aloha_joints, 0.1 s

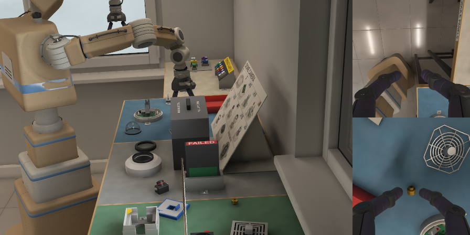R joints 106 25 -124 67 -68 22 -50, 495 -312 814, 0 0 -100, -100 -6 0, 26, tips 0 -22 146, 0 21 147. L joints 134 15 -140 65 -75 50 -79, 485 301 1005, 0 0 -100, 88 -48 0, 32, tips 0 24 146, 0 -24 147. Torso joints 413. Base. Camera -421 -1974 1526, 44 82 -36, 87 -49 -6
[2.335, 0.256, -2.439, 1.140, -1.311, 0.878, -1.378, 0.25, 0.000, 0.024, 0.146, 0.000, -0.024, 0.147, 1.856, 0.428, -2.164, 1.178, -1.185, 0.378, -0.874, 0.20, 0.000, -0.022, 0.146, 0.000, 0.021, 0.147, 0.413, 0.000, 0.000, 0.000]

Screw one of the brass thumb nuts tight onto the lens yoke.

[2.335, 0.255, -2.439, 1.139, -1.311, 0.879, -1.378, 0.25, 0.000, 0.025, 0.146, 0.000, -0.024, 0.147, 1.883, 0.425, -2.161, 1.177, -1.211, 0.399, -0.881, 0.25, 0.000, -0.025, 0.146, 0.000, 0.024, 0.146, 0.413, 0.000, 0.000, 0.000]
